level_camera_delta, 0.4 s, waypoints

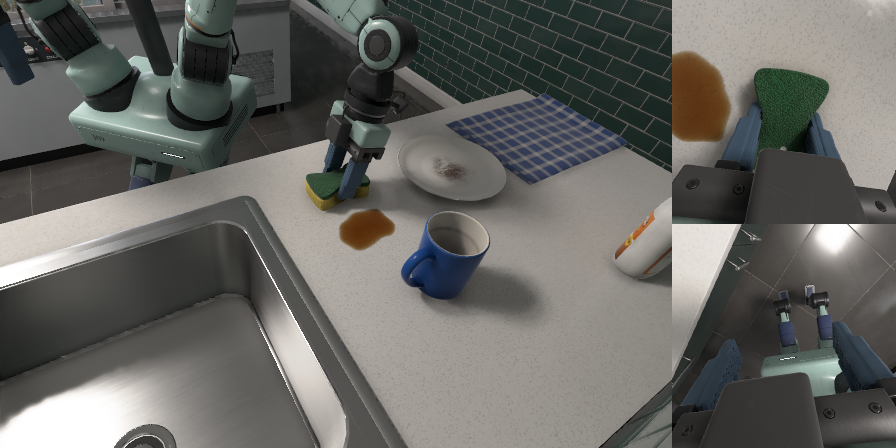R -464 253 518, 0 100 0, -97 0 26, 94. L 33 401 490, -22 97 -13, -50 0 87, 44. Camera 1335, 5 71 70, 100 -7 0

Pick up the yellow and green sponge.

R500500500 L500481484504473498498
